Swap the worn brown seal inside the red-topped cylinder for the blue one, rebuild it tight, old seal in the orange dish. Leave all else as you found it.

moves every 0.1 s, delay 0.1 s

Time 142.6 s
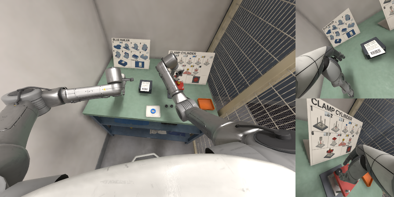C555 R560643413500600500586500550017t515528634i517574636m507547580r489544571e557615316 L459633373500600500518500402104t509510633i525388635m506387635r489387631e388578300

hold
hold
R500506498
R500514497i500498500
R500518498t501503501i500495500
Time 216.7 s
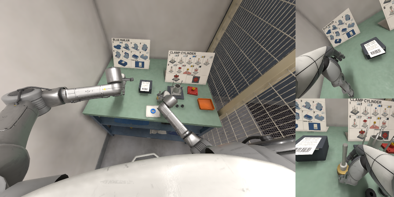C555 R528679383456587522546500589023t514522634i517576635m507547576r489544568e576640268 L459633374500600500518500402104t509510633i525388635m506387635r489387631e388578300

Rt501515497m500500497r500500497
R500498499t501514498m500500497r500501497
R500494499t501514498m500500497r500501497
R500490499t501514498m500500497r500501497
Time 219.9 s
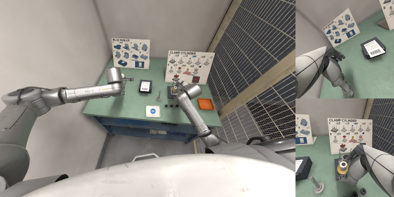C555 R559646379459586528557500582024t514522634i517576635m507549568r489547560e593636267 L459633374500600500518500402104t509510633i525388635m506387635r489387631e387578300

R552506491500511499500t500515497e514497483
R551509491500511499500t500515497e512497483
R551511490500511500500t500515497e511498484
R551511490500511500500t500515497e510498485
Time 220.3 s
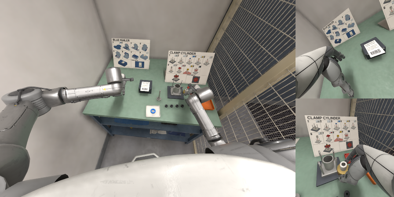C555 R582650377463587534569500573024t514522634i517576635m507549568r489547560e600635259 L459634374500600500518500402104t509510633i525388635m506387635r489387631e387578300

R550512491500510499500t500515497e508498487
R549514491500510499500t500515497e507497488
R549515491500510499500t500515497e507497489
R549516491500509499500t500515497e507497491
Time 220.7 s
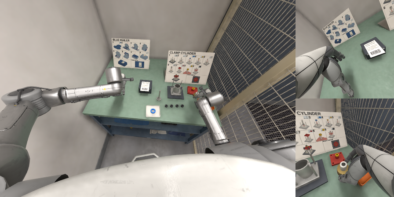C555 R603656374469587539579501562024t514522634i517576635m507549568r489547560e604633252 L458633374500600500518500402104t509510633i525388635m506387635r489387631e387578300

R548518491500508499500t500515497e507496493
R544518492501506500500t500515497
R537516493501504500500t500515497
R527512494500503499500t500515497
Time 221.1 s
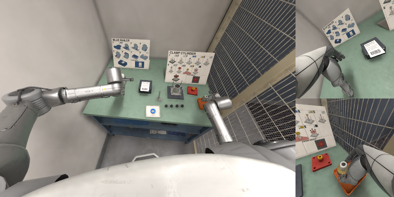C555 R623664371472586542584501554024t514522634i517576635m507549568r489547560e608631248 L458634374500600500518500402104t509510633i525388635m506387635r489387631e387578300

R517508496t500515497
R507503498t500515497
Rt500515497
R499498499t500515497
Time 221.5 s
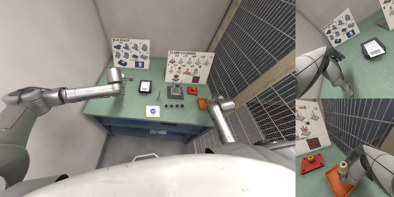C555 R630668370474587542585500552024t514522634i517576635m507549568r489547560e609630247 L458634374500600500518500402104t509510633i525388635m506387635r489387631e387578300

Rt500515497
Rt500515497
Rt500515497
Rt500515497
Rt500515497
Rt500515497
Rt500515497
Rt500515497
R499498499t500515497
Rt500515497
Rt500515497
Rt501515497
Rt501515497
R498502497t501515497
R497509495t501515497
R497516494t501515497
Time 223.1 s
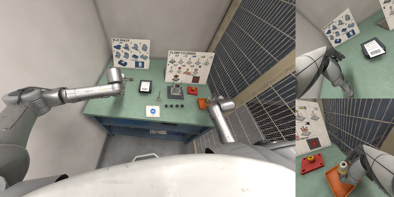C555 R630668370474587542585500552024t514522634i517576635m507549568r489547560e609631247 L458634374500600500518500402104t509510633i525388635m506387635r489387631e387578300

R498518495t501515497
R498517496t501515497
R498513498t501515497
R499510499t501515497
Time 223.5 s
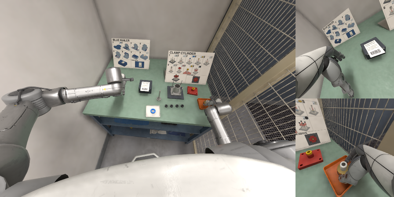C555 R629677368474587542585500552024t514522634i517576635m507549568r489547560e605633246 L458634374500600500518500402104t509510633i525388635m506387635r489387631e387578300

R499509499t501515497
R500506498t501515497e499501502
R500502498t501515497e501500501
Rt501515497e501500502
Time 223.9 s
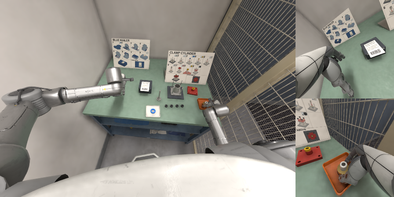C555 R629680368474587542585500552024t514522634i517576635m507549568r489547560e604633246 L458634374500600500518500402104t509510633i525388635m506387635r489387631e387578300

Rt501515497
Rt501515497
Rt501515497
Rt501515497
Rt501515497
Rt501515497
R499499499t500507499i501493499
Rt500499500i500499500
Ri500501500
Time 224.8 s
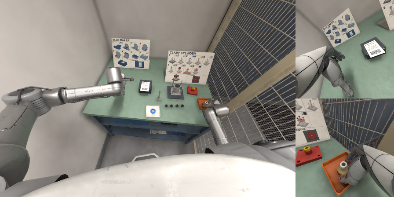C555 R629680368474587542585500552025t514522634i517577636m507549568r489547560e604633246 L458633374500600500518500402104t509510633i525388635m506387635r489387631e387578300

hold
Rt500500499i500501500
Rt500499500i500501500
Rt499495500i500505500m500500501
Rt499494500i500507500m500499506r500498505
